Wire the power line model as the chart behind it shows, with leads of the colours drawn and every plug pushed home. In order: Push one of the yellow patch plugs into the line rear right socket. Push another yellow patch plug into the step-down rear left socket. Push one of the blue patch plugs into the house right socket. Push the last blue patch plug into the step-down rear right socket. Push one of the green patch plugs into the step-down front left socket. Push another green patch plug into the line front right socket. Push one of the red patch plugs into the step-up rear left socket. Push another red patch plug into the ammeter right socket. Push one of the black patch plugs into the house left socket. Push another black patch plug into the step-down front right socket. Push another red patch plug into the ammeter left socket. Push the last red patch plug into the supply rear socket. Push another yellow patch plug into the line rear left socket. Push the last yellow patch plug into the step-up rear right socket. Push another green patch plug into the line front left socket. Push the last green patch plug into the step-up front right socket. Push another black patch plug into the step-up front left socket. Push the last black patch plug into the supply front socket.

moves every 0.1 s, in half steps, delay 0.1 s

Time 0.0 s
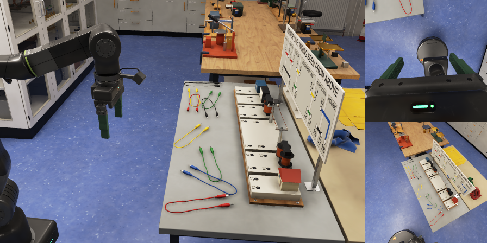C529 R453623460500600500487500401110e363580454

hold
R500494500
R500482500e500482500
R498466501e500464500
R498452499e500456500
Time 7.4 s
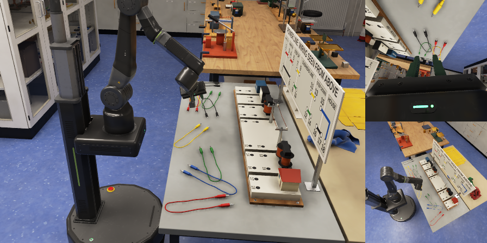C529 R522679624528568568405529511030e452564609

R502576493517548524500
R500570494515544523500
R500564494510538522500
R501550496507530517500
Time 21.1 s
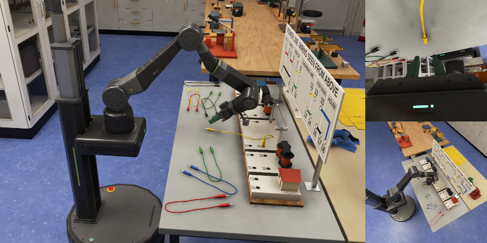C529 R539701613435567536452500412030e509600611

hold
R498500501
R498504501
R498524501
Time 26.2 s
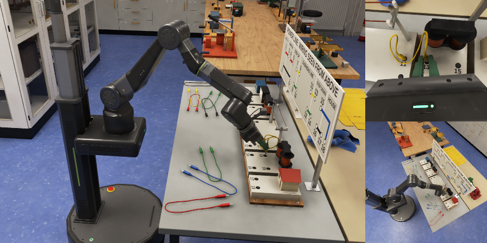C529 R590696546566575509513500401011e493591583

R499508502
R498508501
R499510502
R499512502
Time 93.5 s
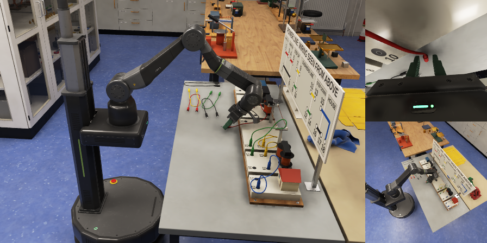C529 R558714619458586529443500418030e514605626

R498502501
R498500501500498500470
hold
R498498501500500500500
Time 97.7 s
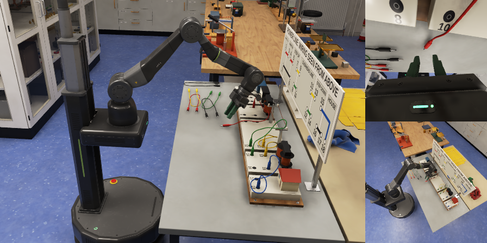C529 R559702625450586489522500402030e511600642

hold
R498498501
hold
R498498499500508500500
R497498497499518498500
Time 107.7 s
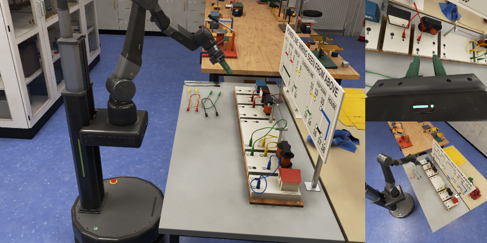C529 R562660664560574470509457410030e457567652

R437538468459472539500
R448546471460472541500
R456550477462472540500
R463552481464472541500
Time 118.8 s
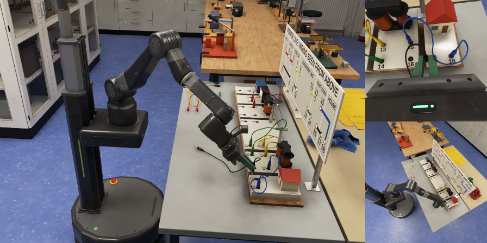C529 R570696513571571495493500400011e485598577

R515490471
R513484473
R508486483
hold
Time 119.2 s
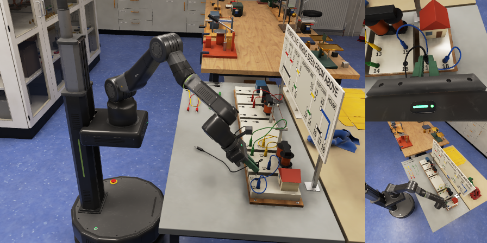C529 R573694508570571495493500400011e486600575

hold
hold
hold
R499504502
R499510502
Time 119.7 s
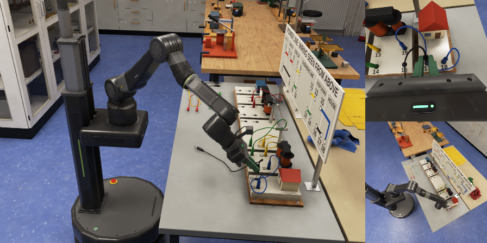C529 R573694507571571495493500400011e486601575

R499510502
R498508501
R496508501
R496508501
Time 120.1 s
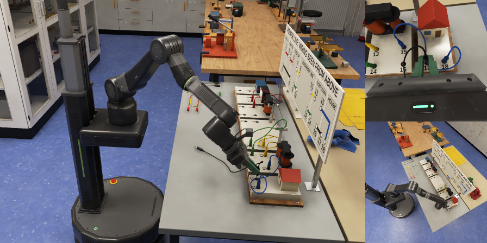C529 R573696507571571495493500400011e487602574

R499508502
R501504502
R499500502
hold
hold
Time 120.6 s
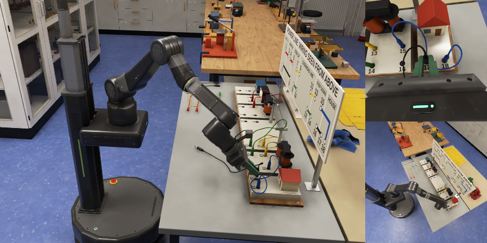C529 R573698507571571495493500400011e487603574

R499504502
R499508502
R499512502501500502500
R499516502
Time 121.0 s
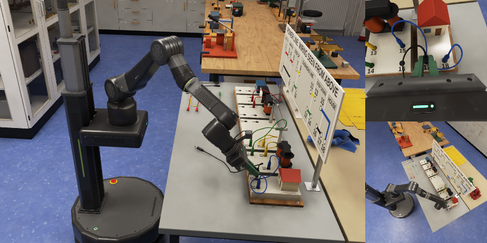C529 R573699507571571495493500400011e487603573

R499518502
R499518502
R499522502
R499524502499500504500
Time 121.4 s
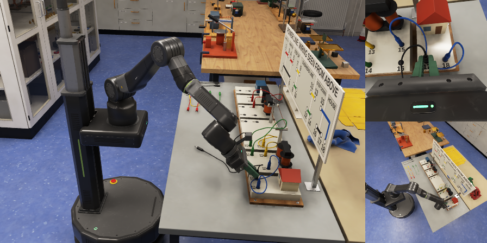C529 R573700507571570495493500400011e488604573

R499524502
hold
hold
R501524502502502508500
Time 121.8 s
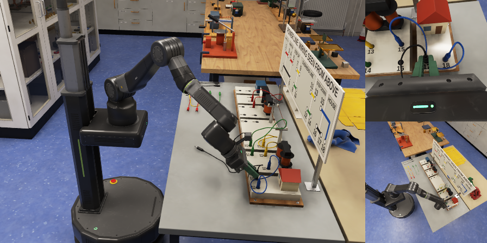C529 R573700507571570494493499400011e488604573

R501524502503502510500
R501524502503500510500
R501524502501500510500
R501524502500500508500
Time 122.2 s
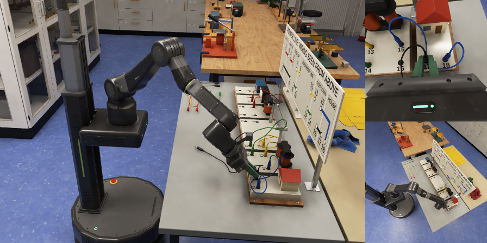C529 R573700507570572495493500400011e488604573

hold
hold
R499524502502500499500
R499524502501500496500
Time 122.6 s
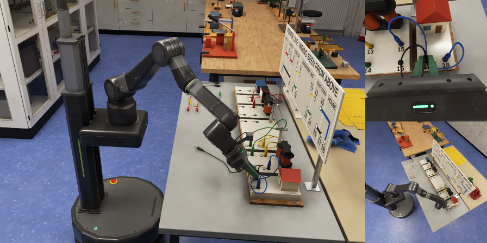C529 R573700507569572494493499400011e489604573

R499522502501500496500
R499522502500500500500
R499522502501500502500
hold
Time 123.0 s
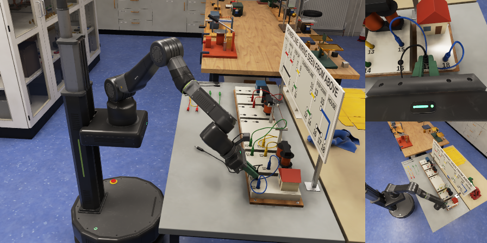C529 R573701507573568494493499400011e487604572

hold
R501508502
R501496502501500504510
R501494502501500504508
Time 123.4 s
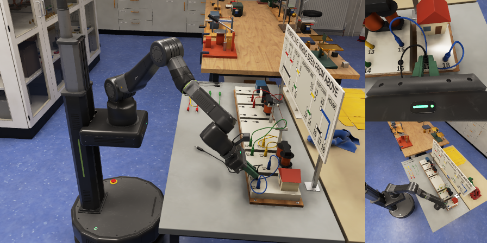C529 R573700507573568494493500400011e487604572

R501496502
hold
hold
hold
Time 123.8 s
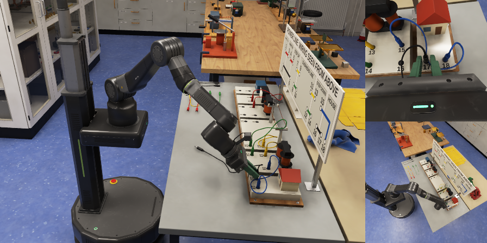C529 R573700507572569495493500400019e487604573

R495498504
R482504503500502508500
R470510502502502514500
R476512505501500510500
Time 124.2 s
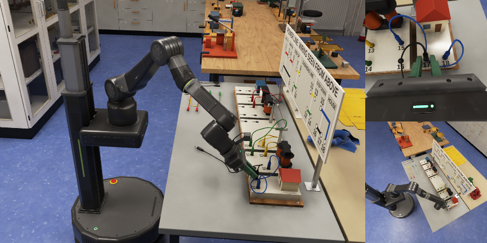C529 R570701507568573495492500400019e487603574

R488512503
R502508501
R511502501
R515498500
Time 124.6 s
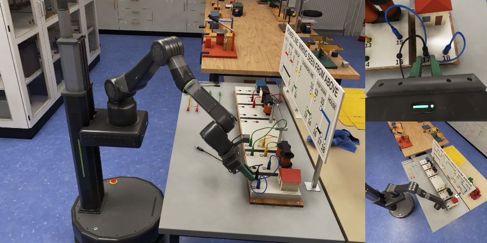C529 R570703507567574495492500400019e488604573

R515498500
R515498502
R515498502500500500500
R515498502
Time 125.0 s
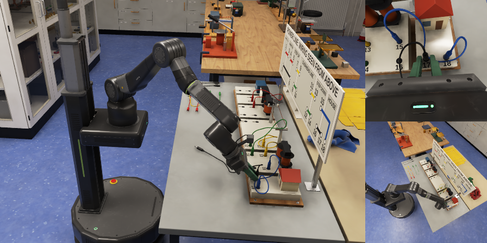C529 R574703507567574495492500400019e489605573

R515498500
R515498500
R513498501
R507498502
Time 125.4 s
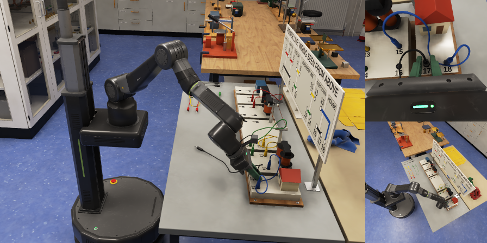C529 R577703507567574495492500400019e491607573

hold
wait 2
R499496502500500500481
hold
hold
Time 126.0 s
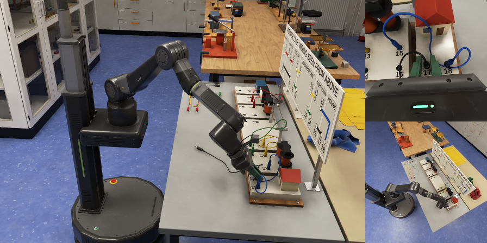C529 R577703507567574495492500400019e491607573

R498496501
hold
hold
R499498502
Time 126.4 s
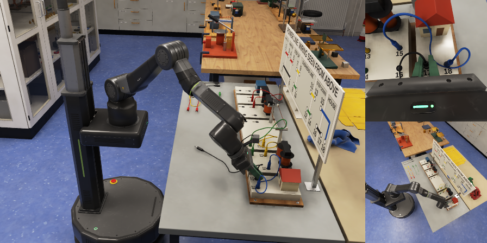C529 R577703507567574495492500400011e491607573

R499500502
R499504502
R499506502
R499510502
R499512502
R499514502
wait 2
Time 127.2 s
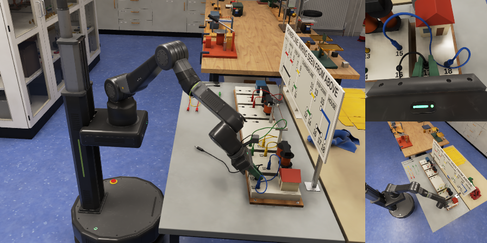C529 R577703507567574495492500400011e492608573

R499506502
R499500502501500502510
R499498502501500502508
R499498502500500500500
hold
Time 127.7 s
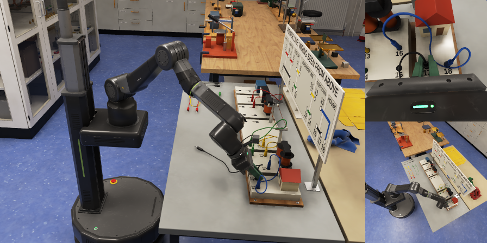C529 R577703507567574495492500400012e492607573

hold
R499494502
R499494502500500500481
hold
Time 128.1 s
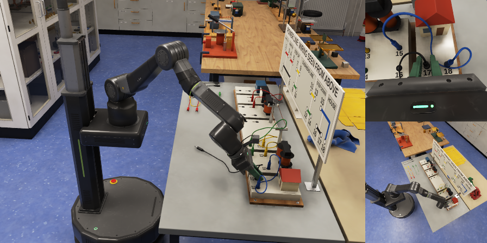C529 R577703507567574495492500400019e491607573

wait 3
R499500502
R497502503
R499506502
R499508502
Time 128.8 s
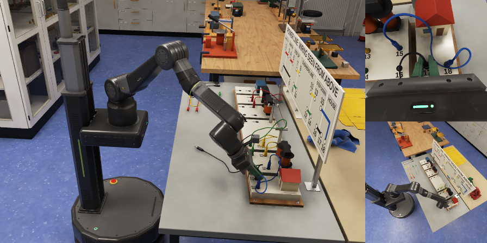C529 R577703507567574495492500400011e491607573

R499512502
R499514502
hold
hold
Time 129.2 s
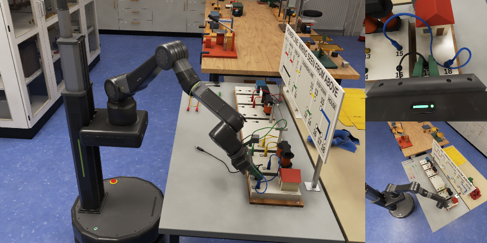C529 R577703507567574495492500400011e492608573

R499516502501500502500
R499518502
R499522502501500504500
R499520502
hold
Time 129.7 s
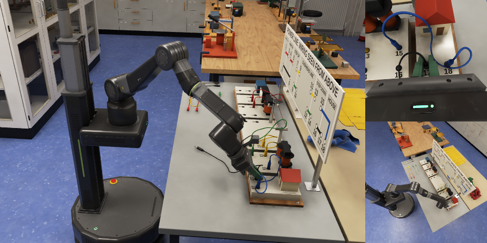C529 R577703507567574495492500400011e492608573

hold
R499510502
R499500502500500500510
R499498502500500500508
hold
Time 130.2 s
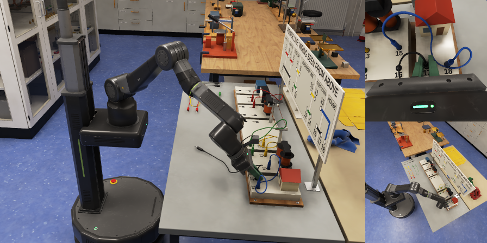C529 R577703507567574495492500400011e492608573

hold
hold
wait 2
R499494502
R499492502500500500481
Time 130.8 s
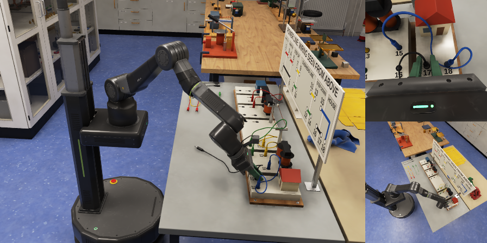C529 R577703507567574495492500400019e492608573

hold
hold
hold
hold
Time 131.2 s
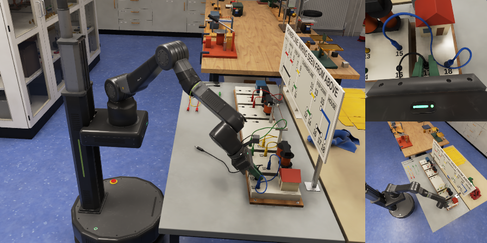C529 R577703507567574495492500400011e492607573

R497498503
R499504502500500500500
R499510502501500502500
R499514502
R499518502501500502500
R499520502
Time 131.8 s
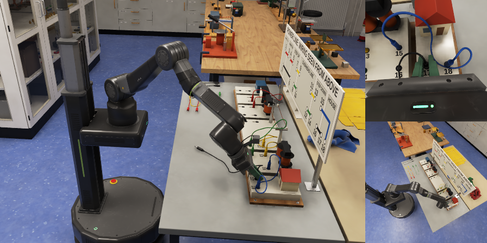C529 R577703507566575495492500400011e492608573

hold
hold
R499510502501500504500
R497500503501500504519
R497498503
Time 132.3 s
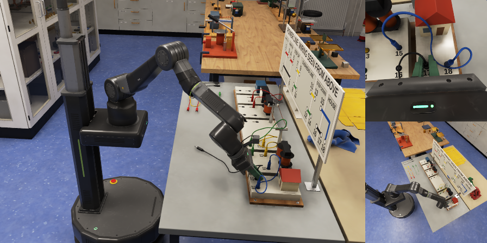C529 R577703507566575495492500400011e492608573

hold
hold
hold
hold
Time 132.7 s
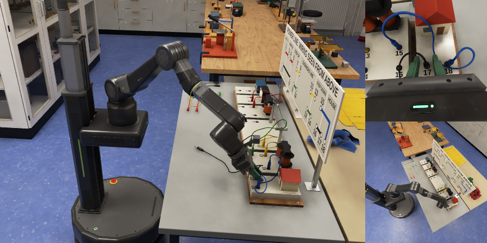C529 R577703507566575495492500400030e492608573

R497494503
R488476503
R478454504
R466424512498502499500
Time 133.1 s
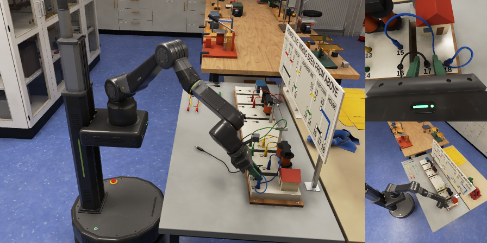C529 R576701507565575495492500400030e491606574

R457406523500502500500
R449392541505500503500
R446392557510500505500
R442396573515500510500
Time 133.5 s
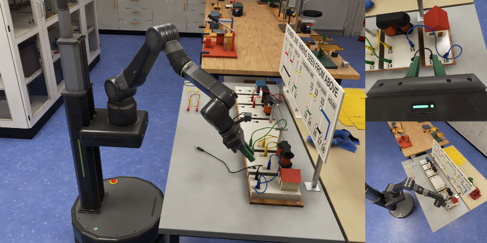C529 R567681513565576496491502400030e482593581

R435406585521502515500
R427426596527506521500
R419446604531508529500
R415474610536508538500
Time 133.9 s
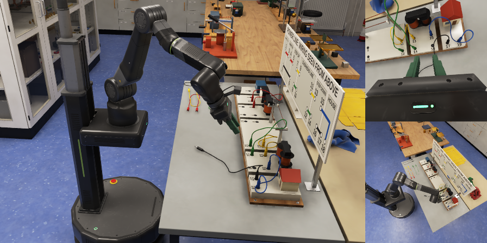C529 R550662534553584509485519403030e467576598

R413500612537510543500
R422528599535512550500
R433546586534512555500
R447564569531512558500
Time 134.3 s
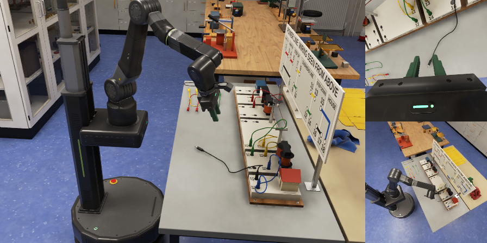C529 R536664553529592525470534411030e464572604

R458572558527512559500
R468574547523512560500
R475576536521510559500
R480578531517510560500
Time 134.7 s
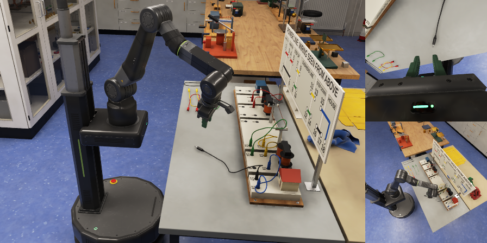C529 R528679564493590542448533421030e475579600

R482576526511510561500
R486570523506508559500
R487562520505506553500
R490548515501504541500
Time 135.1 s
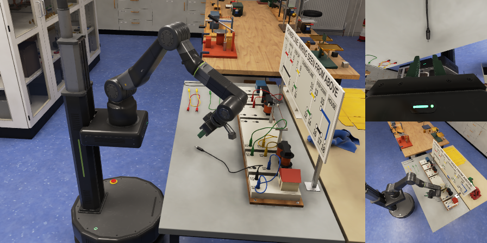C529 R524697569456574551432510428030e497598592

R493532510500502529500
R496516507500500515500
hold
hold
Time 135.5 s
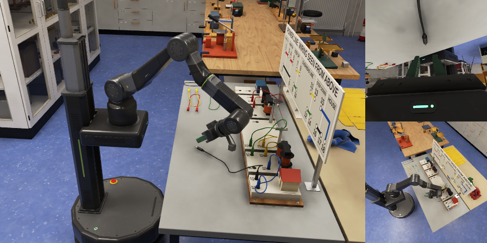C529 R524701571447567552431500428030e502604591

hold
R498522501
R498546501
R498552501
R499542502
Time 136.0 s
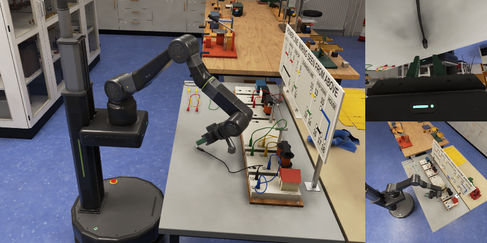C529 R524706570447567552431500428030e504607590

R499530502
R499518502
R498508501
hold
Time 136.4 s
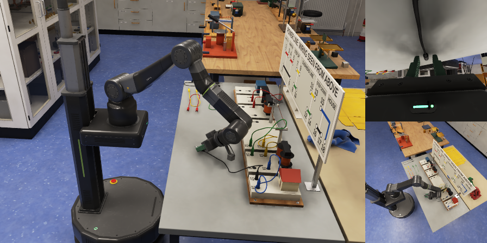C529 R524714570447567552431500428030e506611588

hold
R499498502500500500470
hold
hold
hold
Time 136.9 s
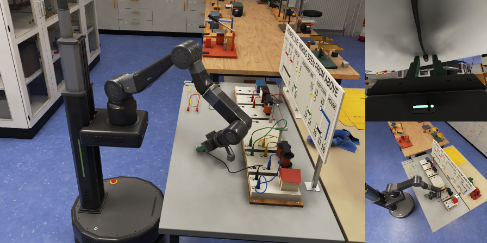C529 R524714570447567552431500428019e506611588

hold
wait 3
R503480497499500498500
R509458493498500492500
R513434488495498476500
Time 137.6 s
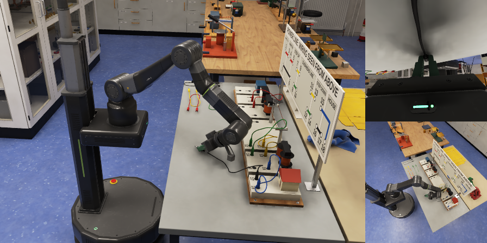C529 R524711570447568552431501428011e505609589

R518418482493498462500
R526414476492498450500
R533418470490496445500
R540428464488492443500
